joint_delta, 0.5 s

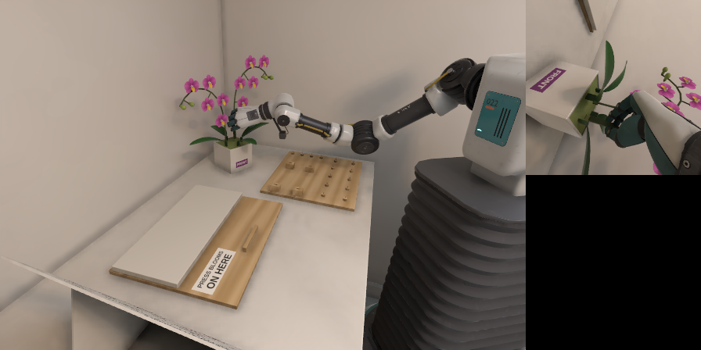R joints 33 34 79 13 -43 -52, 638 -572 959, 43 -76 -48, 88 48 3, 3, tips 16 36 124, 22 56 126, 5 53 124, -12 47 121, -27 50 109. Torso joints 306. Base. Camera 726 553 1333, -16 -87 -46, -99 17 2

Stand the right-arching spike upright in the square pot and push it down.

R500494492495508498497t502514496i499488495m500499499r501500501l500500500 B500500500
